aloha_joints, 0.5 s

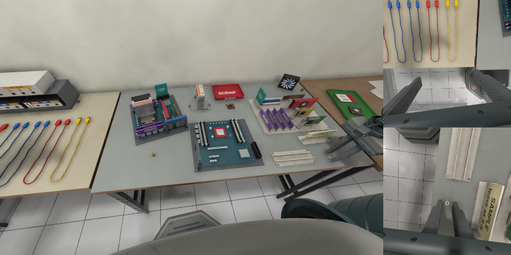R joints 95 111 -105 117 -96 81 -78, 282 -644 32, 0 0 -100, 100 -10 0, 25. L joints -3 116 14 114 -62 88 -151, 426 491 307, 0 0 -100, 3 -100 0, 128. Torso joints 629. Base. Head -12 52. Camera 126 -16 568, 61 -12 -79, -20 -98 0
[-0.052, 2.031, 0.244, 1.986, -1.081, 1.544, -2.637, 1.00, 1.653, 1.942, -1.833, 2.047, -1.684, 1.414, -1.358, 0.19, 0.629, 0.000, 0.000, 0.000, -0.201, 0.902]

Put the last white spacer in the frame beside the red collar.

[-0.052, 2.031, 0.244, 1.986, -1.081, 1.545, -2.637, 1.00, 1.652, 1.939, -1.833, 2.052, -1.686, 1.414, -1.349, 0.19, 0.629, 0.000, 0.000, 0.000, -0.201, 0.902]
